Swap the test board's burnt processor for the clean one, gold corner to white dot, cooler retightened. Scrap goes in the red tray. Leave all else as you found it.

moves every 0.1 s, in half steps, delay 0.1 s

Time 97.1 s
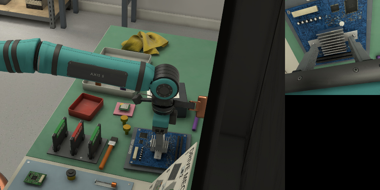C536 R521750525500600500516500599068

hold
hold
R497498499500498500460
R497496499500498500460
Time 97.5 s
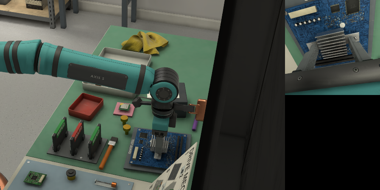C536 R521751525500600500516500599068

R497496499500500500460
R499496498502500499490
R499496498502500499490
R499496498500500500490
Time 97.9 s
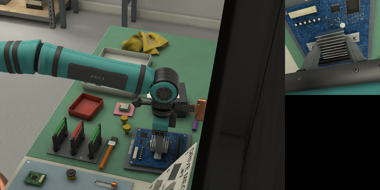C536 R521751525500600500515500599056

hold
hold
hold
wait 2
R497480499
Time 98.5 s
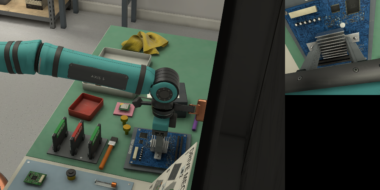C536 R521751525499600500516500599056

R497462499
R493440504
R484426508
R459418529
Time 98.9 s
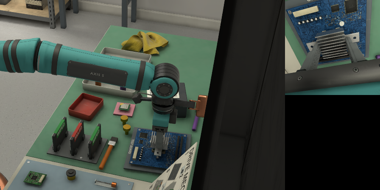C536 R520745525500600500515500599056

R429416549
R399430570
R380448580
R372470587
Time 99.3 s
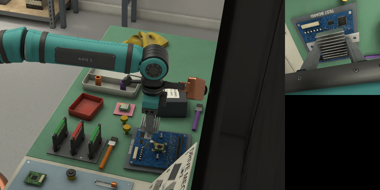C536 R510734533500600500515501599056

R369484590
R367492591
R369498590
R377516584502502499500
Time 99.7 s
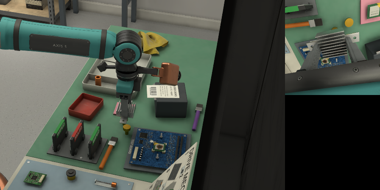C536 R488732549500600499515501599056

R392540574
R423578550
R452610530
R478616514
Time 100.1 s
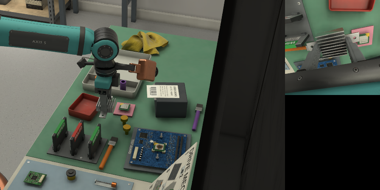C536 R474742558500600500516500599056

R489604506
R494574501
R496548500
R497526499
